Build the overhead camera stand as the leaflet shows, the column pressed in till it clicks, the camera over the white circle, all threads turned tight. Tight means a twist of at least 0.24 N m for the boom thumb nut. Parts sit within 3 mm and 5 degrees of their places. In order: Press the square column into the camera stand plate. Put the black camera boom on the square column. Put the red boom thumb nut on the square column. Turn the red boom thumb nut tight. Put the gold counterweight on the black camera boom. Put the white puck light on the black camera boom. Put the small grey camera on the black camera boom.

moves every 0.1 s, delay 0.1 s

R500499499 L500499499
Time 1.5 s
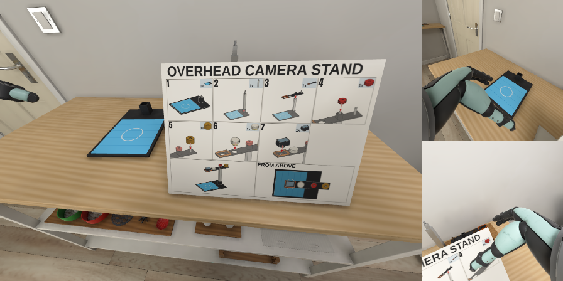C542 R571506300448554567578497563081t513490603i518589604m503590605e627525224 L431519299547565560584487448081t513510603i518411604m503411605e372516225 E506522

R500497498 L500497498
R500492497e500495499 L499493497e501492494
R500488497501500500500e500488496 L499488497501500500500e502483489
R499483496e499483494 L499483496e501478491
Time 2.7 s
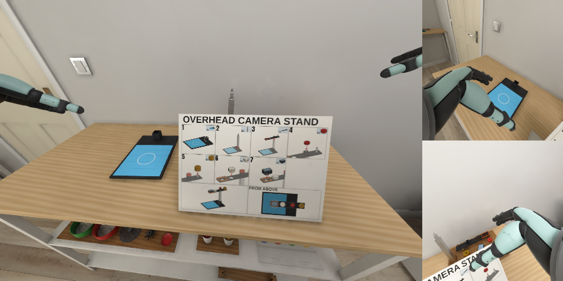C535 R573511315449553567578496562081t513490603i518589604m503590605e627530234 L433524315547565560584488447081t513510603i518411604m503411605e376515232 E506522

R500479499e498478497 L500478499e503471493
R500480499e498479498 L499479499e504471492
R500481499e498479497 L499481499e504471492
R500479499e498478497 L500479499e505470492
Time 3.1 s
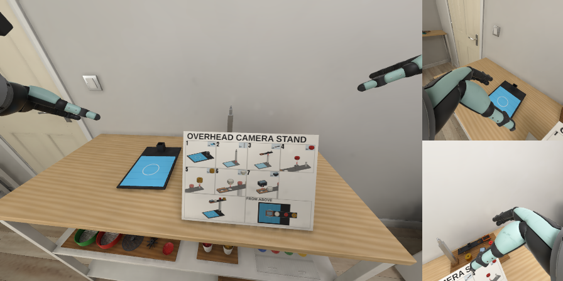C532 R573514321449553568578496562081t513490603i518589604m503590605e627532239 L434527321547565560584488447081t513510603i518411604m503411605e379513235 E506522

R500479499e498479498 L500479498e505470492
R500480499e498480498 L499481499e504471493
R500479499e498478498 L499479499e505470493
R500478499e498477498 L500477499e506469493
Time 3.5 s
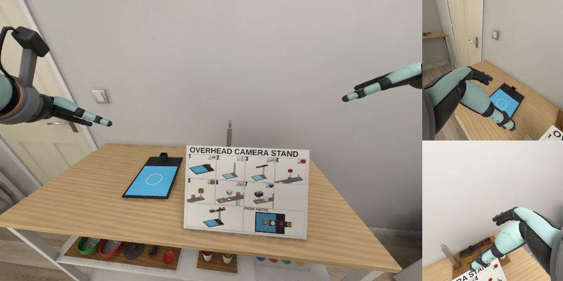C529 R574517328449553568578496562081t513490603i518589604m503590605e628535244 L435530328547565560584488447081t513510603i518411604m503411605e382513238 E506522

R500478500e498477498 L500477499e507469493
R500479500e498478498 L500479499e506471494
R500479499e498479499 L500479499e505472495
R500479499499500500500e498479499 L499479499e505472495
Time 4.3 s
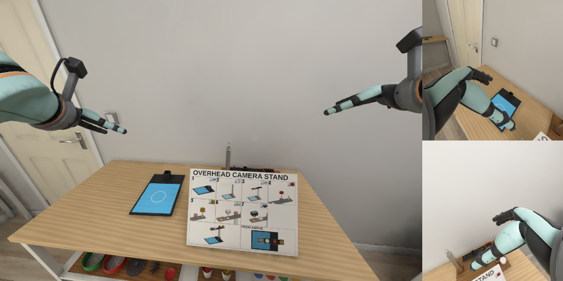C525 R576520338449554567578497562081t513490603i518589604m503590605e627536251 L436533338547565559584487447081t513510603i518411604m503411605e388508243 E506522

R499480500e499481499 L500480499e504476496
R499480499e499480499 L499481499e504476497
R500480499e499480498 L499481499e504475497
R500481499e499480498 L500481499e505474497
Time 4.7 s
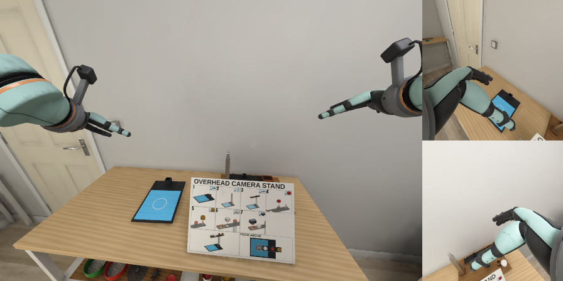C524 R576521342449554567578497562081t513490603i518589604m503590605e627537253 L436534342547565559584487447081t513510603i518411604m503411605e390507244 E506522

R500484499e500480498 L500483499e504475498
R500488500e500483497 L500487499e503479499
R500491500e500489499 L500492500e503486499
Re500496500 L499496500e502494499
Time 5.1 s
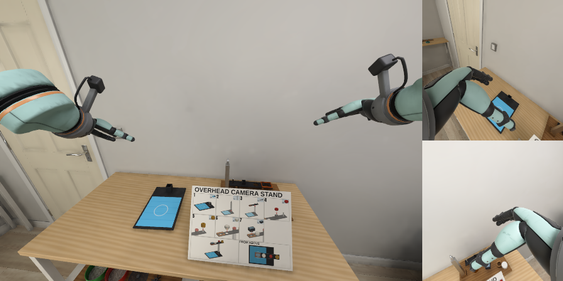C523 R576524344449554567578497562081t513490603i518589604m503590605e627537254 L437537344547565559584487447081t513510603i518411604m503411605e392504246 E506522

hold
hold
hold
R499497498500500500500
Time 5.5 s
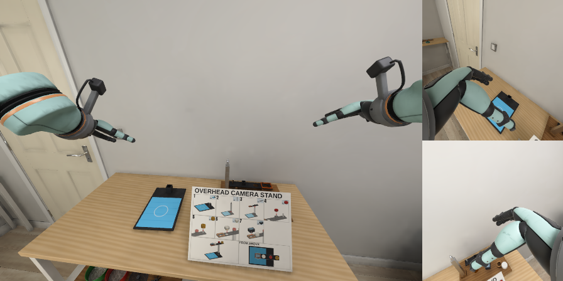C523 R576524344449554567578497562081t513490603i518589604m503590605e627537254 L437537344547565559584487447081t513510603i518411604m503411605e392504245 E506522

hold
R500498498 B500499503
B499497509
B498495516
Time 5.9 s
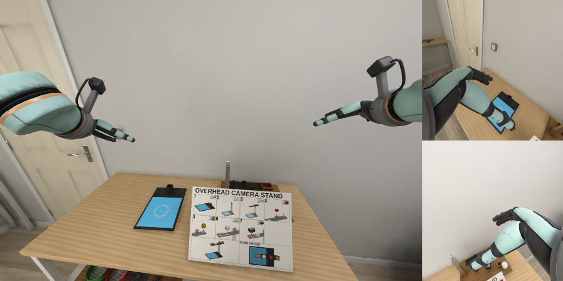C523 R576524344449554567578497562081t513490603i518589604m503590605e627537253 L437537344547565559584487447081t513510603i518411604m503411605e392504246 E506522

B498493523
B498491530
B497489538
B496487544
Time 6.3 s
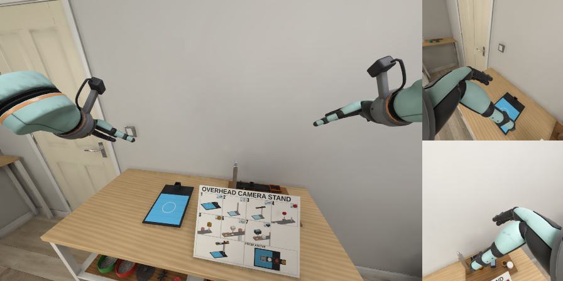C523 R576524344449554567578497562081t513490603i518589604m503590605e627537252 L437537344547565559584487447081t513510603i518411604m503411605e392504247 E506522

B495485550
B495483556
B495481561
B495480566
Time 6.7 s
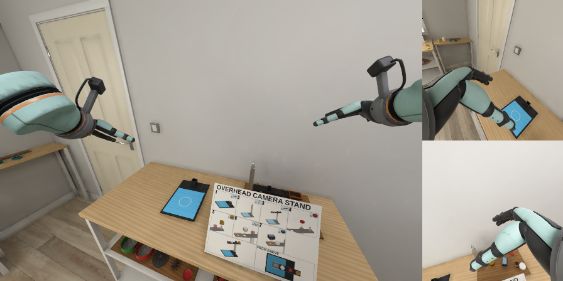C523 R576524344449554567578497562081t513490603i518589604m503590605e627537251 L437537344547565559584487447081t513510603i518411604m503411605e392504249 E506522

B495479570
B494477573
B494476576
B494476579
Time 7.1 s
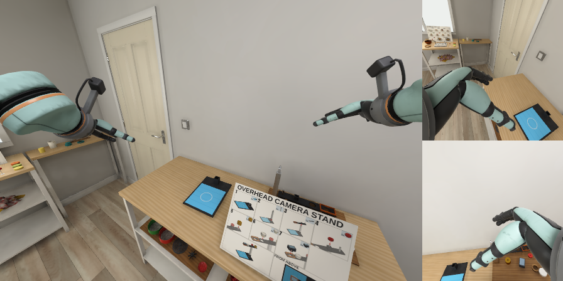C523 R576524344449554567578497562081t513490603i518589604m503590605e627537251 L437537344547565559584487447081t513510603i518411604m503411605e391504249 E506522

B494476581
B494475582
B494475583
B494475582
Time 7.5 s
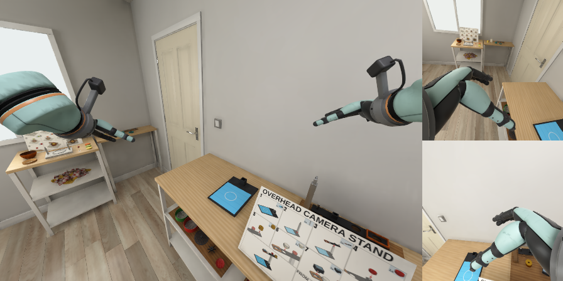C523 R576524344449554567578497562081t513490603i518589604m503590605e627537254 L437537344547565559584487447081t513510603i518411604m503411605e392504246 E506522

B494475580
B494475579
B494477577
B494478574
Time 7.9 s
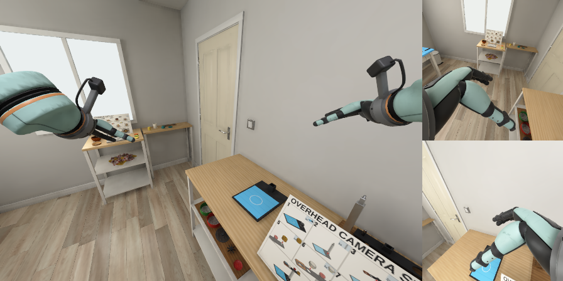C523 R576524344449554567578497562081t513490603i518589604m503590605e627537254 L437537344547565559584487447081t513510603i518411604m503411605e392504246 E506522

B494478571
B495480567
B495481562
B495483557
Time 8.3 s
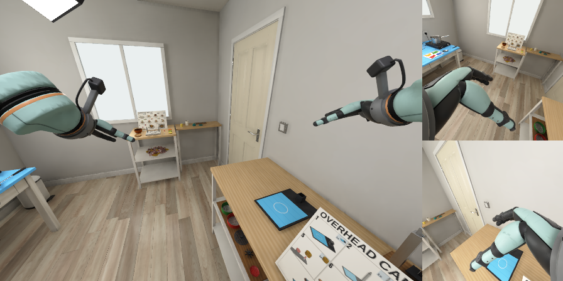C523 R576524344449554567578497562081t513490603i518589604m503590605e627537254 L437537344547565559584487447081t513510603i518411604m503411605e392504246 E506522

B496485551
B496486545
B497488538
B497490531
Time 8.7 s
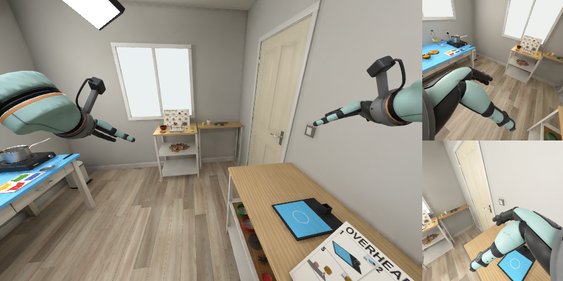C523 R576524344449554567578497562081t513490603i518589604m503590605e627537253 L437537344547565559584487447081t513510603i518411604m503411605e391504247 E506522

B498492525
B499495518
B499497510
hold
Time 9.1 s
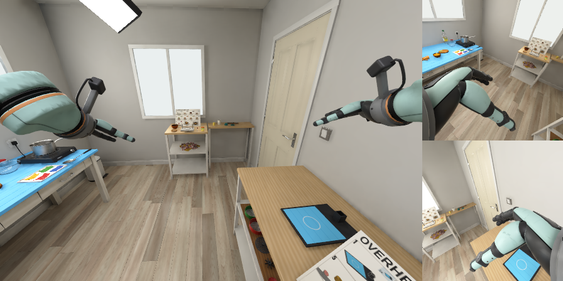C523 R576524344449554567578497562081t513490603i518589604m503590605e627537254 L437537344547565559584487447081t513510603i518411604m503411605e392504246 E506522

hold
hold
hold
hold
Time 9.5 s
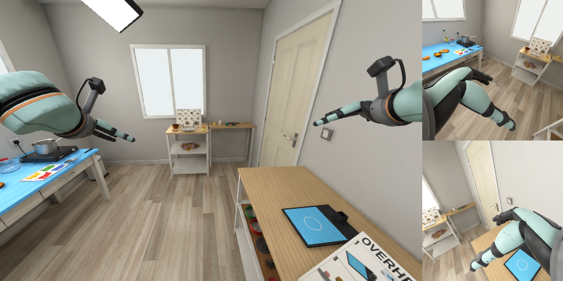C523 R576524344449554567578497562081t513490603i518589604m503590605e627537254 L437537344547565559584487447081t513510603i518411604m503411605e392504245 E506522

hold
E490502
E467508
E435515
E402523
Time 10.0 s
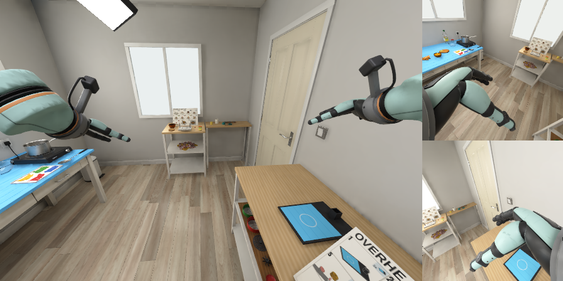C524 R567524349444554563573497568081t513490603i518589604m503590605e625536264 L428536339542565563588487454081t513510603i518411604m503411605e391504237 E502523

E376529
E360532
E356533
E364531
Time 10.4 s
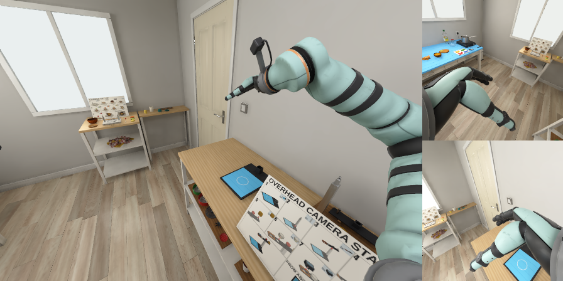C531 R495521367420554525528497596081t513490603i518589604m503590605e589534323 L381534287504565576599487505081t513510603i518411604m503411605e402501181 E471530

E384527
E413520
E448512
hold
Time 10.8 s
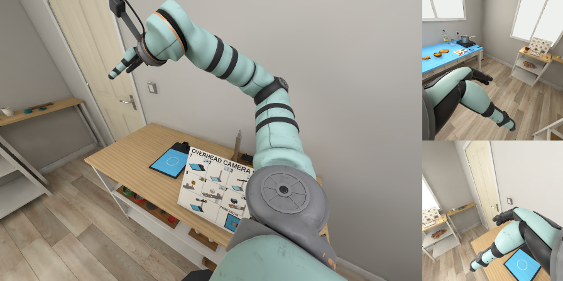C537 R428519348418554482477497597081t513490603i518589604m503590605e531531356 L368531222467565568584487553081t513510603i518411604m503411605e438499140 E442537

hold
hold
hold
hold
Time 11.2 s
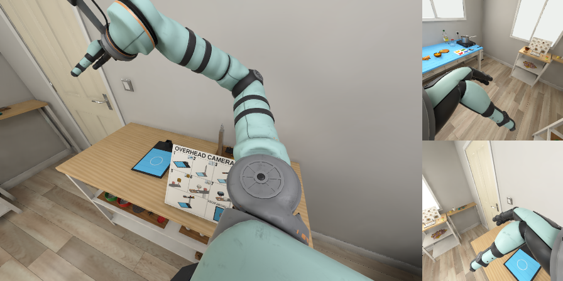C538 R424519346418554480474497597081t513490603i518589604m503590605e527531357 L368531218465565567582487556081t513510603i518411604m503411605e440499138 E440537

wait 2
R501499498500499500500
R499501495500497499500
R496504492499493498500e500500500
R494507488498490498500e502499500
R493509484497487499500e502500500
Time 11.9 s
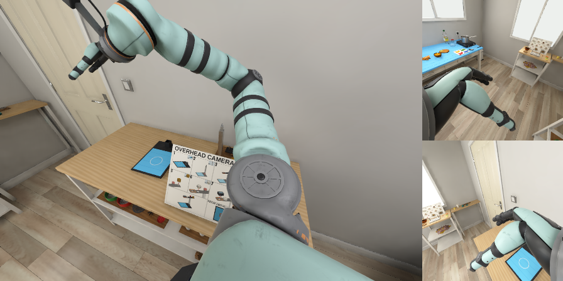C538 R422522342423555469463500593081t513490603i518589604m503590605e526531357 L368531218465565567582487556081t513510603i518411604m503411605e440499138 E440537

R493510480495484499500e502500500
R493510477493481500500e502501500
R492507474491480502500e502501500
R492503474489480505500e502501500
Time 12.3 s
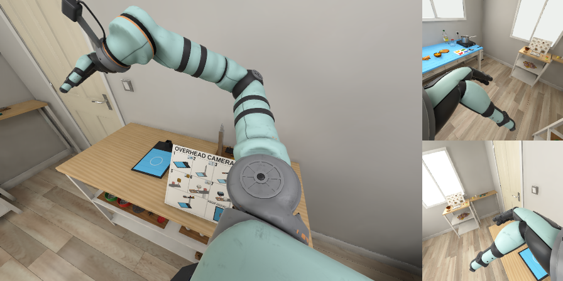C538 R418526331434549443438509578081t513490603i518589604m503590605e527531357 L368531218465565567582487556081t513510603i518411604m503411605e440498138 E440537

R493497477486481509500e503501500
R494491482482484513500e504501500
R494485490479488516500e504501500
R493479502477494519500e503503501
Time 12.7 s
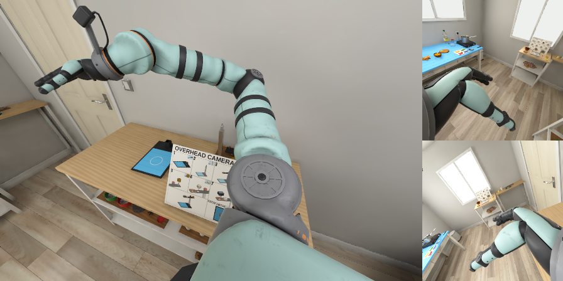C538 R414521324442517420421513560081t513490603i518589604m503590605e528531357 L368531218465565567582487556081t513510603i518411604m503411605e441499138 E440537

R493475518475502521500e503501500
R493476535475510522500e504501500
R494481554475519521500e503502500
R498491571475527518500e503502500
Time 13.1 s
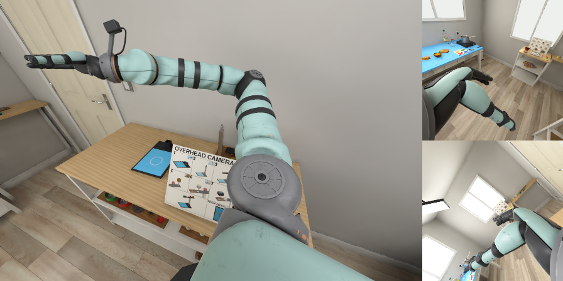C538 R411510343430469436430513570081t513490603i518589604m503590605e529532357 L368531218465565567582487556081t513510603i518411604m503411605e441498138 E440537

R504505585477535514500e503502500
R513519591480541508500e503500500
R524533594482545501500
R536546590483547493500
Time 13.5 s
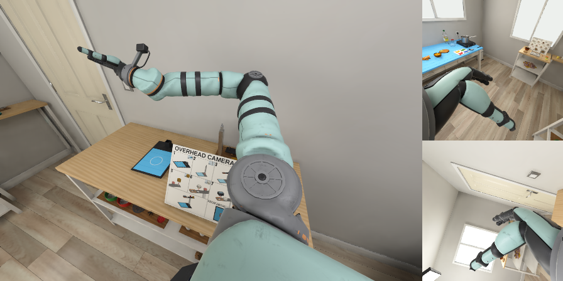C538 R418521385412453498480532593081t513489603i518589604m503590605e531533357 L368531218465565567582487556081t513510603i518411604m503411605e441499138 E440537

R547556581484548487500
R556561568486546481500
R561561553487543476500e501501500
R565559540486539472500e501497499
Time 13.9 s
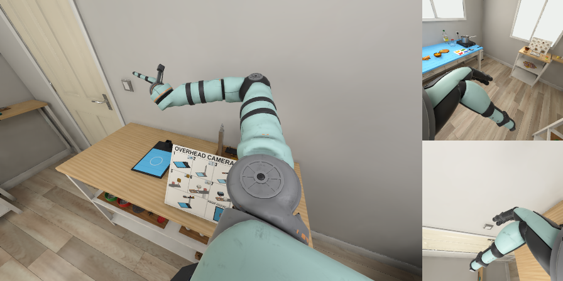C538 R439546413419480555543544579081t513489603i518589604m503590605e533534357 L368531218465565567582487556081t513510603i518411604m503411605e440499138 E440537

R565553527486534471500
R563546516486530471500
R557538507486525472500
R550531501487520474500
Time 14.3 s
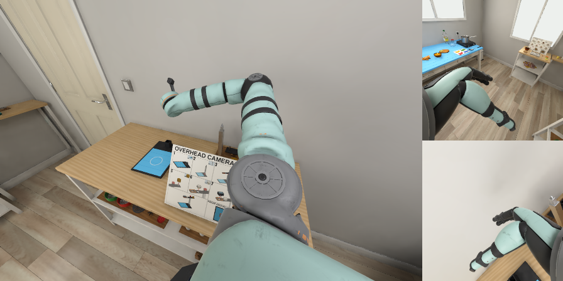C538 R470570422456527585589524538081t513489603i518589604m503590605e535534357 L368531218465565567582487556081t513510603i518411604m503411605e440499138 E440537

R543524498488516477500
R536517496489513481500e499499500
R527512495491509485500e497498500
R519507496494506489500
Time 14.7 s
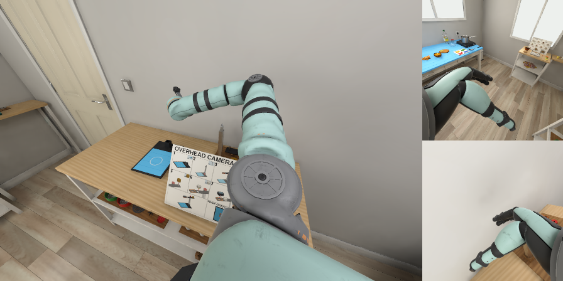C538 R484579421478547585597505522081t513489603i518589604m503590605e535534356 L368531218465565567582487556081t513510603i518411604m503411605e440499138 E440537

R511503497497504494500
R505500498
R502498499499501499500
R501498499
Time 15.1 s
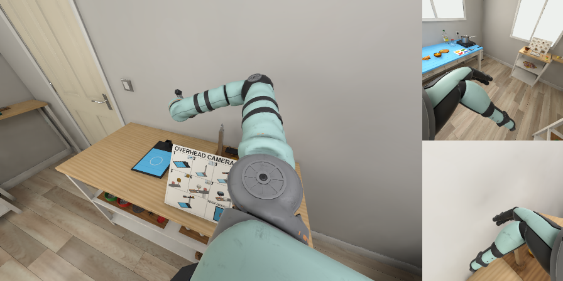C538 R487580420484551584598500518081t513489603i518589604m503590605e535534357 L368531218465565567582487556081t513510603i518411604m503411605e440499138 E440537

hold
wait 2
R501497498
R501496497
hold
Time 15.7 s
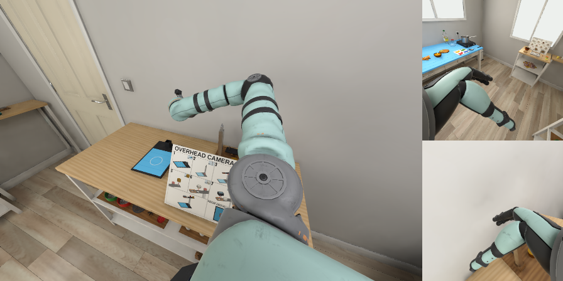C538 R487580420484551584598500518081t513489603i518589604m503590605e535534356 L368531218465565567582487556081t513510603i518411604m503411605e440499138 E440537

hold
R502499498
R506507496498503501500t500506501i500494501m500494500
R511517493494508501500t500511501i500489501m500488500
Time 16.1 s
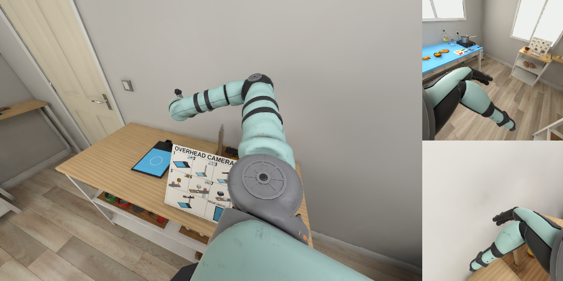C538 R488581419486552584599501517081t513491604i518587605m503588605e535534357 L368531218465565567582487556081t513510603i518411604m503411605e440499138 E440537

R518528489490513501500t500511501i500488501m500488500
R524537485488516501500t500512500i500489500m500488500
R529542482486519501500t500504500i500498500m500499500
R531543481484520501500t501518500i500489500m500494500
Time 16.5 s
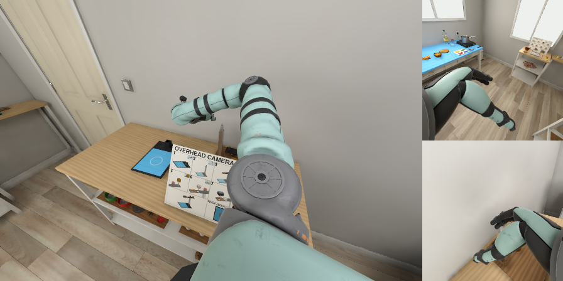C538 R497595414501564577600503497059t513503605i518574606m503575605e533537358 L368531218465565567582487556081t513510603i518411604m503411605e440499138 E440537

R529540482485519501500t500503500i500497500
R527535485487517501500t500502500i500497500
R520526488490512501500t500508498i500494499m500496499
R512516491493508501500t500499500i500500499m500499500
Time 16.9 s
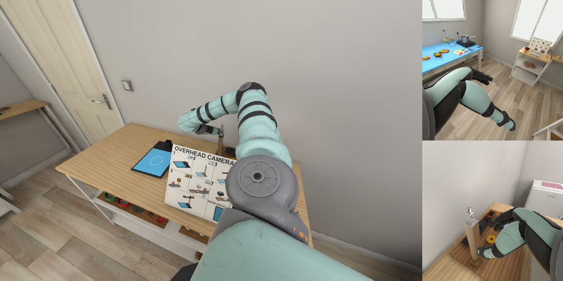C538 R510614406519579558595501468046t513511605i518569606m503570605e532542358 L368531218465565567582487556081t513510603i518411604m503411605e440499138 E440537

R506506495i500501500
R502500498
R501498499
hold
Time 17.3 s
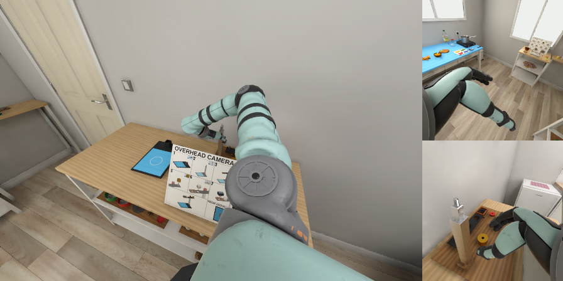C538 R512617405521581555594500465048t513509605i518570605m503570605e532542359 L368531218465565567582487556081t513510603i518411604m503411605e440499138 E440537

R501499500
R503505504
R505513509
R506520514500501500500
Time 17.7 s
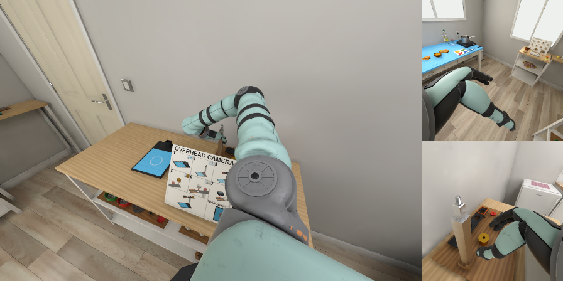C538 R513621409521581555593500464048t513509605i518570606m503570605e530545359 L368531218465565567582487556081t513510603i518411604m503411605e440499138 E440537

R507525517
R507525517e486516502
R507523515e488517501
R506521514e490518500
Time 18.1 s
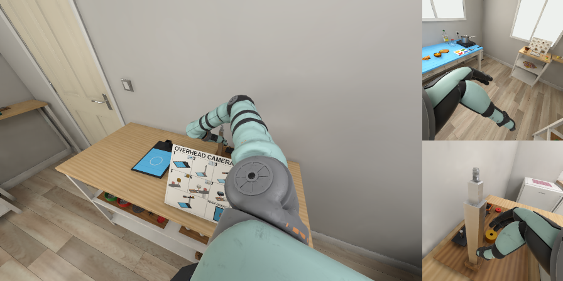C538 R516632416522581555593499464048t513509605i518570606m503570605e525553360 L368531218465565567582487556081t513510603i518411604m503411605e440499138 E440537

R506519512t500502500i500498500m500497500
R505514509t500508500i500492500m500492500
R503508506t500511500i500488500m500488500
R501503502t500511500i500488500m500488500
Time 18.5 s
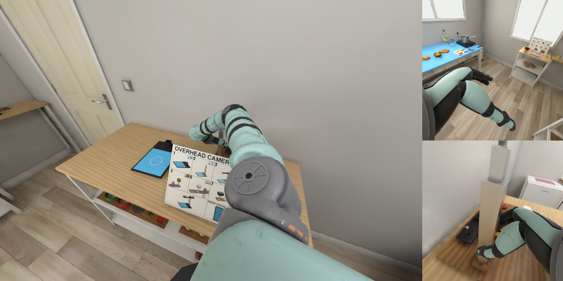C538 R518639421522581555593500464031t513517605i518561606m503561605e521560360 L368531218465565567582487556081t513510603i518411604m503411605e440499138 E440537

Rt500511500i500487500m500488500
Rt500510500i500494500m500495500
Rt500501499i500498499m500499499
Rt500508497i500495498m500498498
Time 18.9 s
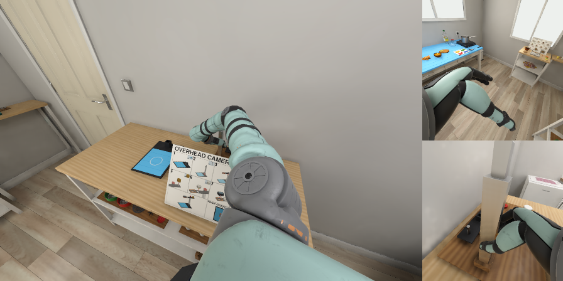C538 R518639420521581555593500464022t513521606i518555606m503556606e521560360 L368531218465565567582487556081t513510603i518411604m503411605e440499138 E440537

Rt501515495i499489497m500495498
Rt502520494i499487496m500494498
Rt502519494
Rt502520494i500486496m500493498
hold
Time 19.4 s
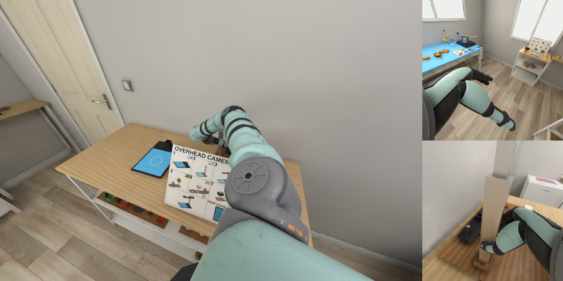C538 R518639420521581555593500464020t513522604i518554606m503555605e521560360 L368531218465565567582487556081t513510603i518411604m503411605e440499138 E440537

hold
hold
R501490499
R500480499
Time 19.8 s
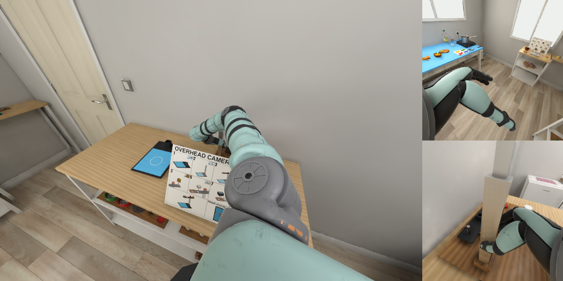C538 R518638420521581555593500464020t512522605i519554606m503555605e522559360 L368531218465565567582487556081t513510603i518411604m503411605e440499138 E440537

R498469499
R495461498500499500500
R486457498500498500500
R477457498501497500500
